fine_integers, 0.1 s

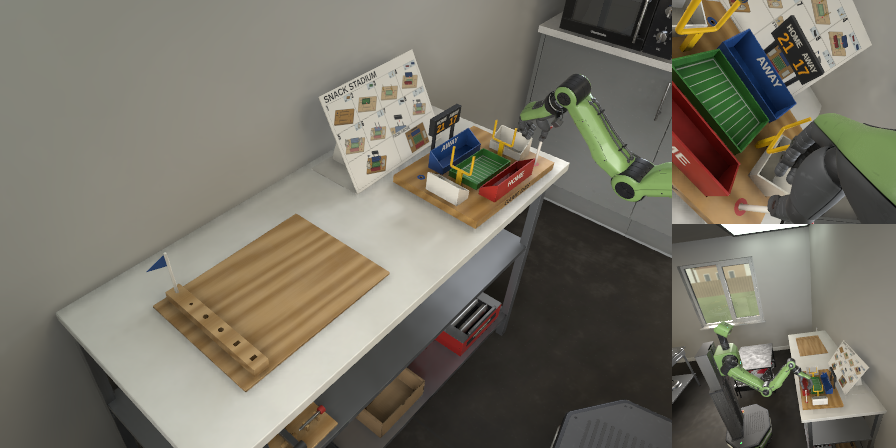R 607 -380 1002, -15 -35 -93, 98 -16 -10, 22, tips 15 29 124, 21 65 126, 4 65 126, -12 65 121. Base. Camera 317 1150 1917, 41 -64 -65, -85 -53 0
60659,-37984,100187,22101,19208,-5121,2169,1489,2866,12408,2118,6542,12580,357,6527,12557,-1218,6542,12111,0,0,0

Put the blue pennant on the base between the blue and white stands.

60824,-37950,100929,22064,19247,-5054,2539,1485,2463,12459,2117,6939,12580,358,6924,12558,-1217,6945,12109,1,0,-1
